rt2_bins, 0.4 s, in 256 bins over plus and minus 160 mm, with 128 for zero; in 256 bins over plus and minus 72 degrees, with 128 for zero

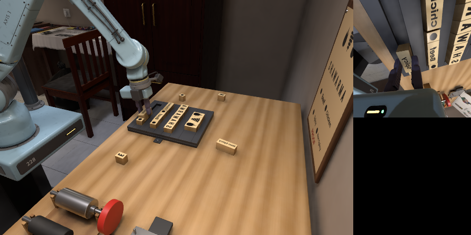R 494 205 48, 17 0 -99, 99 -2 17, 21. Base. Camera 843 -388 449, -32 78 -54, 93 37 -1

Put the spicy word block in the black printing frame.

0 132 126 122 128 143 128 216 128 128 128
